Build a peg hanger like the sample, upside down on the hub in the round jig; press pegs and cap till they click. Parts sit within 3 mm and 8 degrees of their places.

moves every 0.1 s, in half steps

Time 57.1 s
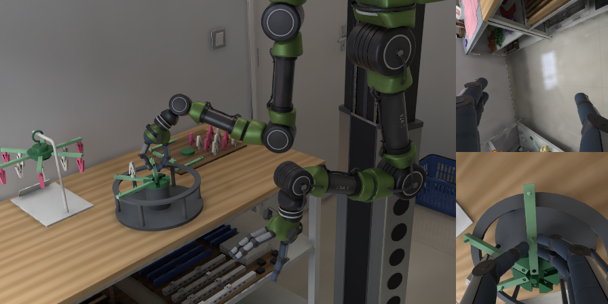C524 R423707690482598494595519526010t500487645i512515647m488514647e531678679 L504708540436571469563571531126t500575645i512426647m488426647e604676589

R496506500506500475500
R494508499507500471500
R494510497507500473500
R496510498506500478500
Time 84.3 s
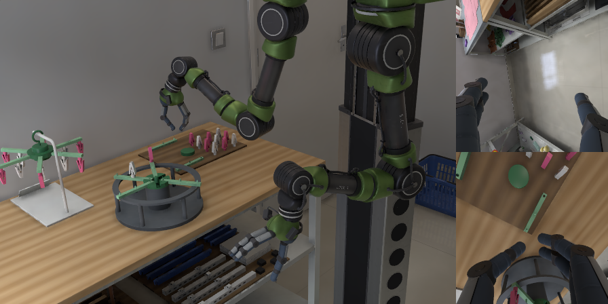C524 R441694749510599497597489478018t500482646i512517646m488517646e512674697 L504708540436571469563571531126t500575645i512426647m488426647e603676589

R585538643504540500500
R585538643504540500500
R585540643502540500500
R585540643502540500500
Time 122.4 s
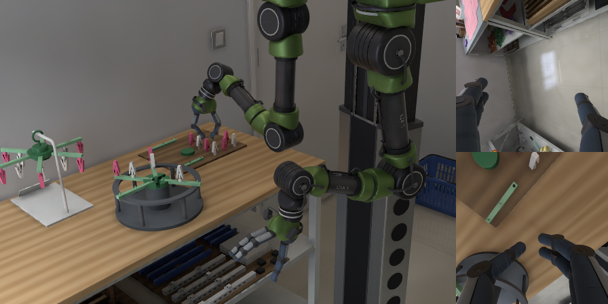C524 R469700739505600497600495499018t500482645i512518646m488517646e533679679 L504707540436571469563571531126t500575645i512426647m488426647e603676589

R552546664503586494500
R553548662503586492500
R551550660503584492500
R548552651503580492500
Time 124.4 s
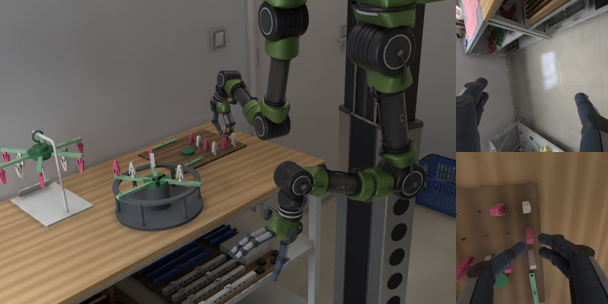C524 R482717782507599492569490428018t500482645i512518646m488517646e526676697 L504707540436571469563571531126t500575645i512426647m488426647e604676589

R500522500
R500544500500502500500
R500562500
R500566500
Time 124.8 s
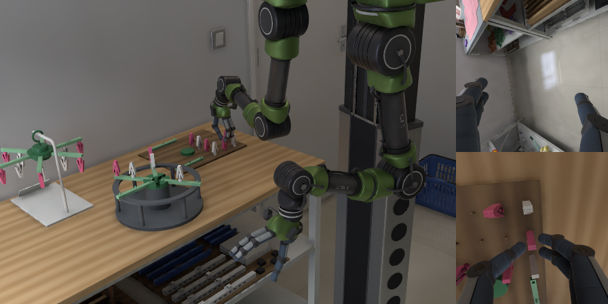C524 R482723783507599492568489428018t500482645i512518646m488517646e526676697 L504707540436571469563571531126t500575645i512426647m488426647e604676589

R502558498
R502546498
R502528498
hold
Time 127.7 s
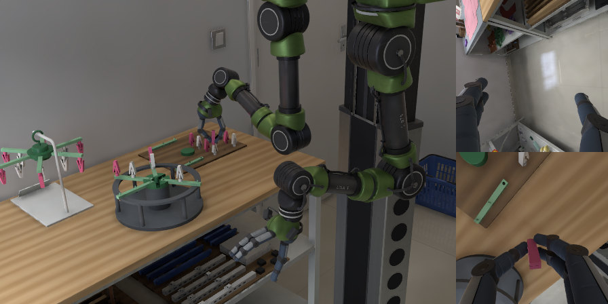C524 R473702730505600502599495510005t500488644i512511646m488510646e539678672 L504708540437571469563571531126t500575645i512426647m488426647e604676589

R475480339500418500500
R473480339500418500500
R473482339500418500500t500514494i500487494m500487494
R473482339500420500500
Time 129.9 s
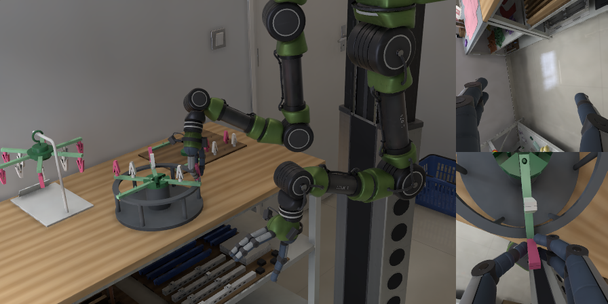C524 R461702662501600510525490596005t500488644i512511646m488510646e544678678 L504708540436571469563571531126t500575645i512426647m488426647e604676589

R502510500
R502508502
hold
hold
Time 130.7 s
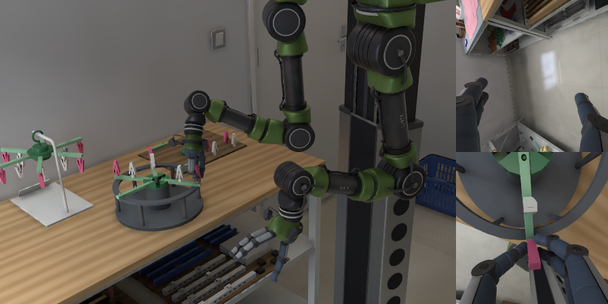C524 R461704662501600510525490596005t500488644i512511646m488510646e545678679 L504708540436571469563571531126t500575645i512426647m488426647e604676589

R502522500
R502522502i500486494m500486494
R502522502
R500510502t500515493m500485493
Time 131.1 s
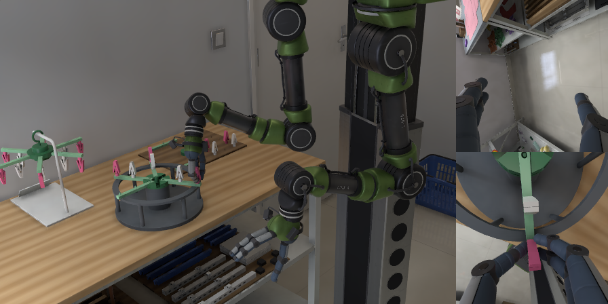C524 R461706662501600510525490596005t500488644i512511646m488510646e546678679 L504708540436571469563571531126t500575645i512426647m488426647e604676589

R502502502
R502498502
R502494502t500516493i500485493m500484493
R502494500
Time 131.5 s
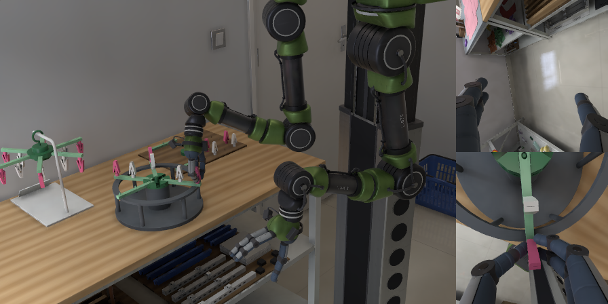C524 R461705662501600510525490596005t500488644i512511646m488510646e546678679 L504708540436571469563571531126t500575645i512426647m488426647e604676589

R502494500
hold
hold
hold
hold
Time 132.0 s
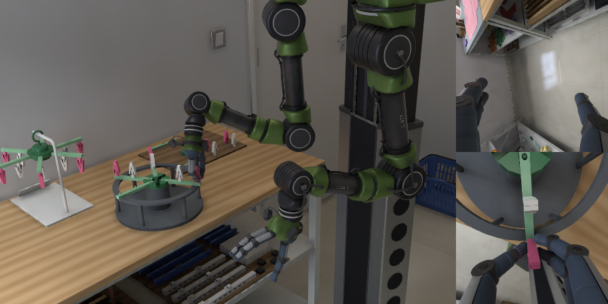C524 R461705662502600510525490596005t500488644i512511646m488510646e545678679 L504707540436571469563571531126t500575645i512426647m488426647e604676589

R502502500t500508497i500492497m500492497
R502504500t500500499i500499500m500499500
Rt500499500i500502500m500501500
R502498502t500498500i500503500m500503500
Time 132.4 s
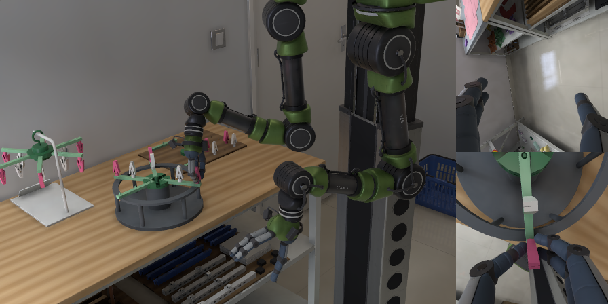C524 R461705662501600510525490596008t500486644i512512646m488511647e546678679 L504708540436571469563571531126t500575645i512426647m488426647e604676589

R502478502t500498500i500503500m500503500
R502454502t500498500
R500426500i500502500m500504500
R501408506500502502500t500498501i500502500
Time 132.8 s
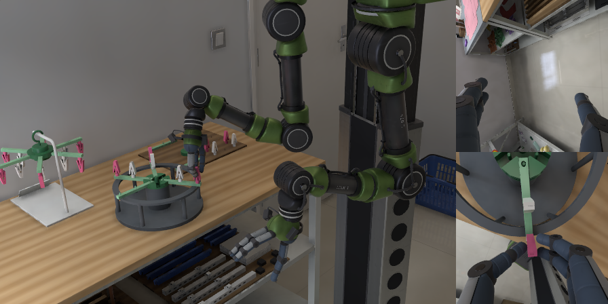C524 R461698662501600510525490596014t500484644i512515646m488515646e543678678 L504708540436571469563571531126t500575645i512426647m488426647e604676589

R507414535498514502500i500502500m500503500
R513432572498530502500t500498501m500502500
R521462611496548502500
R527488639496560502500
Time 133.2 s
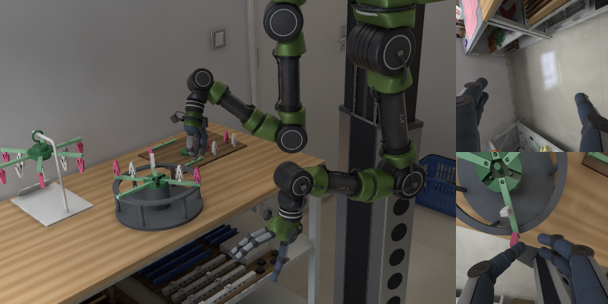C524 R462688671501600508537492593018t500482645i512517646m488517646e540678678 L504708540436571469563571531126t500575645i512426647m488426647e604676589

R529506654496568502500i500501500
R529518660498572502500
R529524662498572502500
R529528662500572502500
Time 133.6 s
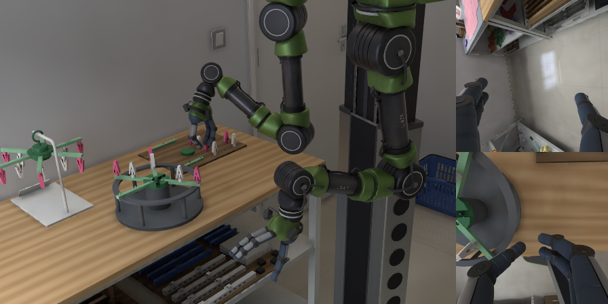C524 R466690695503600504568495573018t500482645i512518646m488517646e543678674 L504707540436571469563571531126t500575645i512426647m488426647e604676589

R528528663500572500500
R528530663500572500500
R528530663500572500500
R530532664500572498500
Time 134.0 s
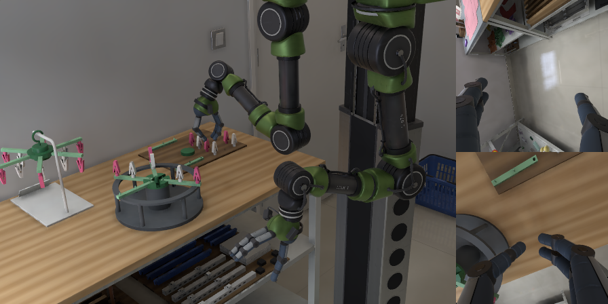C524 R471695723503600501593497537018t500482645i512518646m488517646e539678674 L504708540436571469563571531126t500575645i512426647m488426647e604676589

R530532664500572498500
R531534662500572498500
R529534662500572498500
R529534662500572496500
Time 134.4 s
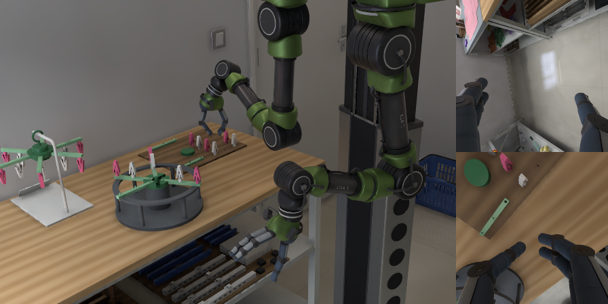C524 R475700748504600498600496499018t500482645i512518646m488517646e533678681 L504707540436571469563571531126t500575645i512426647m488426647e604676589

R528536663500572496500
R529536662501570494500
R529538662501570494500
R529538660503570494500
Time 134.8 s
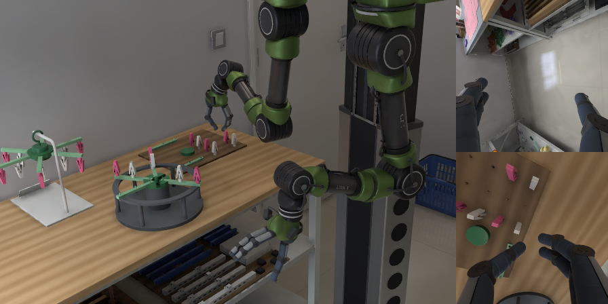C524 R479706773506600494592492462018t500482645i512518646m488517646e527677694 L504707540436571469563571531126t500575645i512426647m488426647e604676589

R527542657503570494500
R526544647503566494500
R520548623503554494500
R515546592502540496500
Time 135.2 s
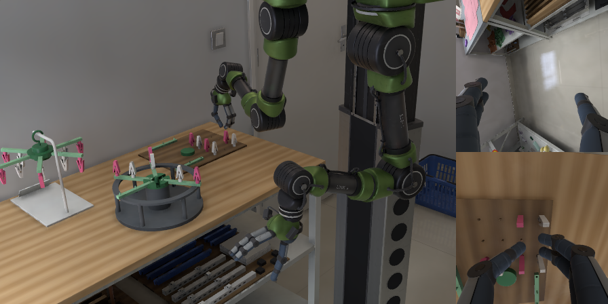C524 R483713795507599492574489433018t500482645i512518646m488517646e523673708 L504707541436571469563571531126t500575645i512426647m488426647e604676589

R511536555504524496500
hold
R503508508
R502500502502502500500
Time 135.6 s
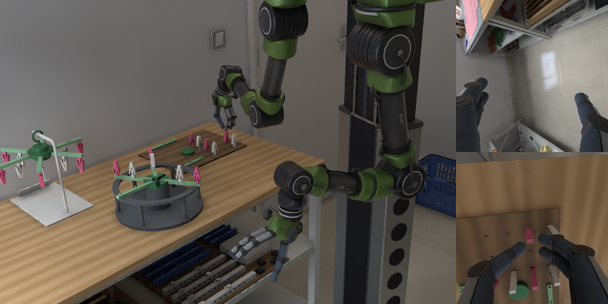C524 R484717801507599492568490428018t500482645i512518646m488517646e522671712 L504707540436571469563571531126t500575645i512426647m488426647e603676589

hold
hold
R500520500
R500542500
R500562498
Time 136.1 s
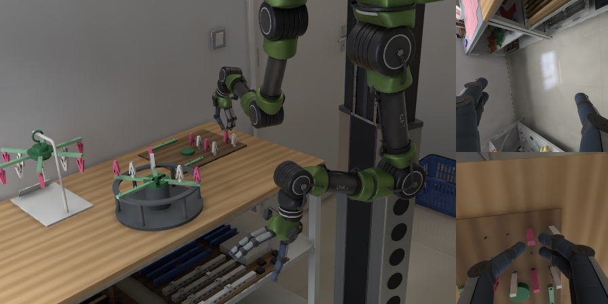C524 R484719801507599492568490428018t500482645i512518646m488517646e522671712 L504707541436571469563571531126t500575645i512426647m488426647e604676589

R500566498
R500558498
R500544498
R502526498
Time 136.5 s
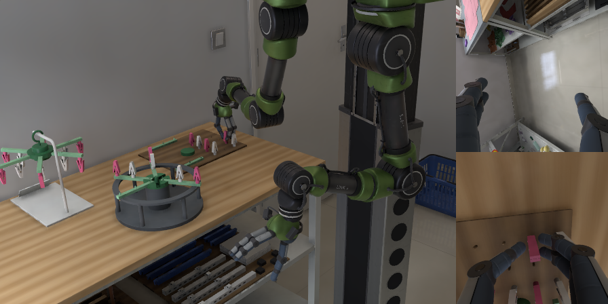C524 R484728801507599492568490428018t500482645i512518646m488517646e522671712 L504707540436571469563571531126t500575645i512426647m488426647e604676589

R502512498
hold
hold
hold
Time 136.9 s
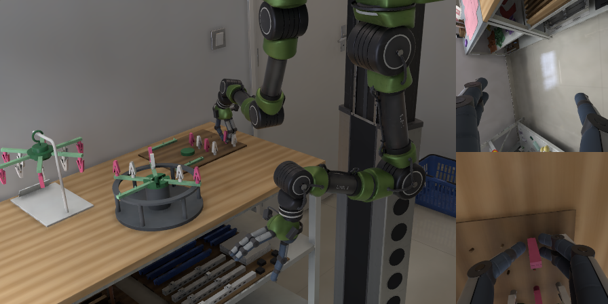C524 R484731801507599493568490428018t500482645i512518646m488517646e522671711 L504707540436571469563571531126t500575645i512426647m488426647e604676589

Rt500505500i500496500m500495500
R502498498
Rt500505500i500496500m500495500
Rt500504500i500496500m500495500
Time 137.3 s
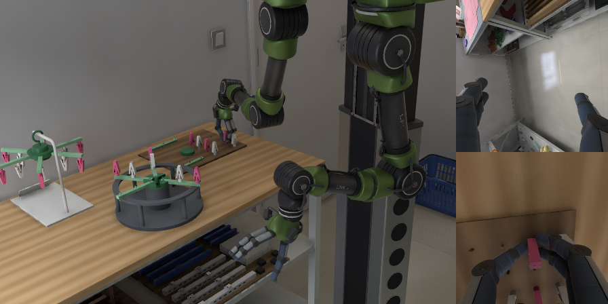C524 R484731801507599493568490428010t500487646i512514646m488513647e522672711 L504707540436571469563571531126t500575645i512426647m488426647e604676589

Rt500501500i500496500
Ri500499500m500499500
Rt500509496i500495498m500494497
R502494498t500516493i500490496m500489495
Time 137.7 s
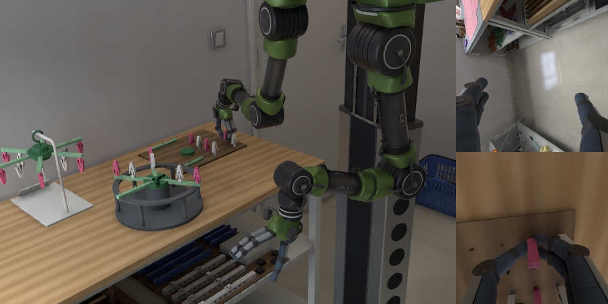C524 R484731801507599493568490428007t500488645i512513646m488511646e522672711 L504707540436571469563571531126t500575645i512426647m488426647e604676589

R502476498t500516492i500489495m500489495
R500452498t500515493m500489495
R499426492504494502500t500513494
R494410483508482505500
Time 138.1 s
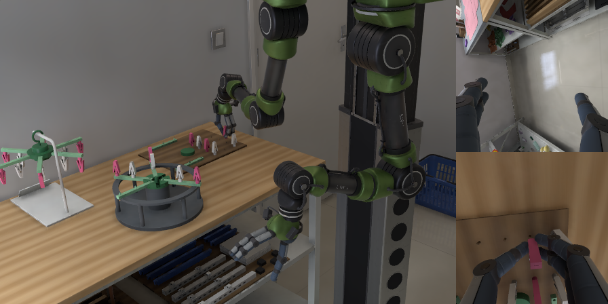C524 R484723800506600494569491428005t500489644i512513646m488511646e522672711 L504707540436571469563571531126t500575645i512426647m488426647e604676589

R482414458517454510500t500513494i500488495m500488495
R468424433525424512500t500514494
R458440412533402513500
R453450401539390512500
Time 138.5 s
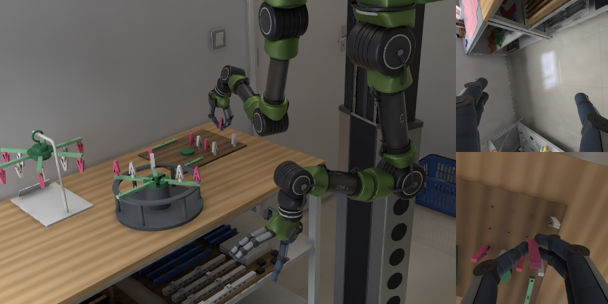C524 R480713793502600506588501453005t500489645i512513646m488511646e525675702 L504707540437571468563571531126t500575645i512426647m488426647e604676589

R450458397543386510500
R450464397545384508500
R450466397546384504500
R450466397546386502500
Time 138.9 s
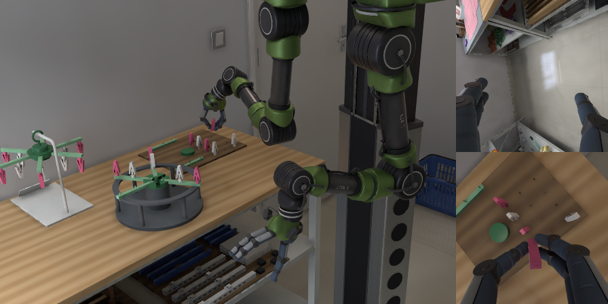C524 R471707777488596527599509514005t500489645i512512646m488511646e530678689 L504707540437571469563571531126t500575645i512426647m488426647e604676589

R448468396548386499500
R448468396549388495500
R448468396551390493500
R448468396551392491500
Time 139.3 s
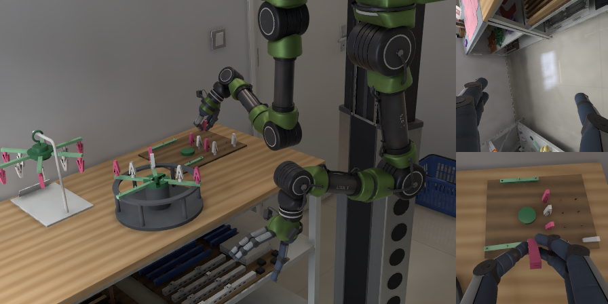C524 R463701762470587539573495569005t500489645i512512646m488511646e533678681 L504707540437571469563571531126t500575645i512426647m488426647e604676589

R450470397553394489500
R450470399555394489500
R450472399557396489500
R450470399559400490500
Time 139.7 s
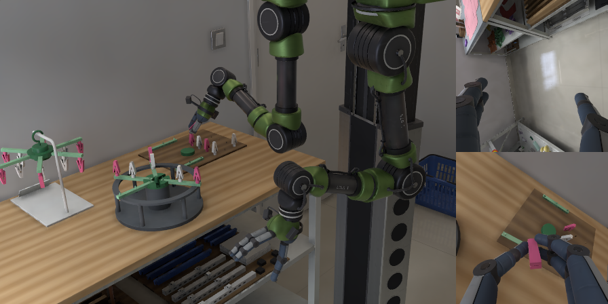C524 R454697746451577541524466591005t500489645i512512646m488511646e536678676 L504707540437571469563571531126t500575645i512426647m488426647e604676589

R450472399561402490500
R450472399563404490500
R450470399563406488500
R450470399563408488500t500513494
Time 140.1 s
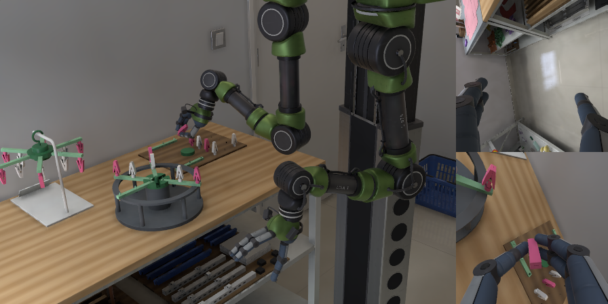C524 R444691728433566535471434569005t500489645i512512646m488511646e539678674 L504708540437571469563571531126t500575645i512426647m488426647e604676589

R447470400564410486500
R447470400564410486500
R447470400564410486500
R448470398564412486500
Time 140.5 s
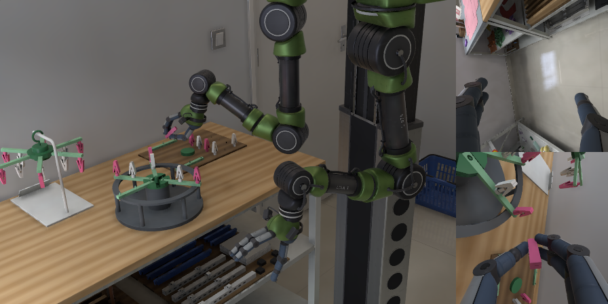C524 R436687712424561522442421521005t500489645i512512646m488511646e539678676 L504708540437571469563571531126t500575645i512426647m488426647e604676589

R448472398566412486500
R445476400566412484500
R445482400566412482500
R445490402565412476500
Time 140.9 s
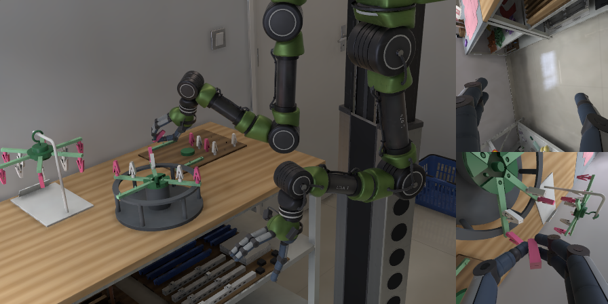C524 R427683696423563507439429464005t500489645i512512646m488511646e534679678 L504708540437571469563571531126t500575645i512426647m488426647e604676589

R447494404561412472500
R449496409555414467500
R452498413552414463500
R454498417548416458500
